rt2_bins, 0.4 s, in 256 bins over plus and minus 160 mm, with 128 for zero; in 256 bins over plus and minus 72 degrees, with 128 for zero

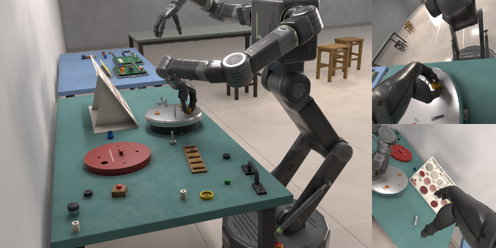R 394 -346 358, 0 0 -100, 94 34 0, 96, tips 15 -12 123, 21 106 124, 4 106 125, -13 107 122, -28 104 102. L 415 -2 87, 0 0 -100, 79 61 0, 17, tips 15 -29 124, 24 -60 125, 6 -62 125, -10 -43 56, -22 -42 51. Base. Camera 840 1575 609, -24 -91 -34, -96 27 -5

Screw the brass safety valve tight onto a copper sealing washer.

0 128 128 128 128 128 128 0 128 128 128 128 128 128 128 128 128 128 128 128 128 128 128 129 128 131 128 128 136 198 128 138 130 129 122 129 128 122 129 128 128 128 128 128 128 128 128 128
